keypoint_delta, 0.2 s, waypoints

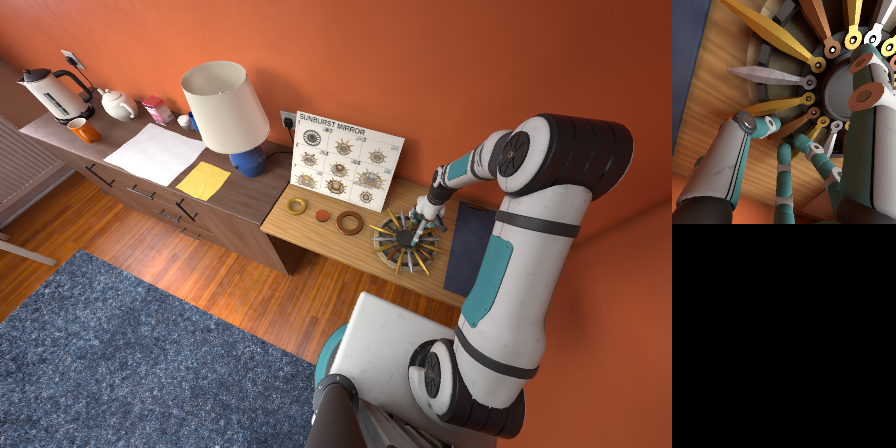R 333 786 466, 1 100 1, -71 0 71, 24, tips 0 -21 147, 103 -33 137, 12 16 147, -11 16 147, -101 -33 138. Base. Camera 830, 0 87 50, 100 0 0

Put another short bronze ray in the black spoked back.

R504488500503500498499500507t500500500i502499499m501501500r500501500l497499498 B500500500
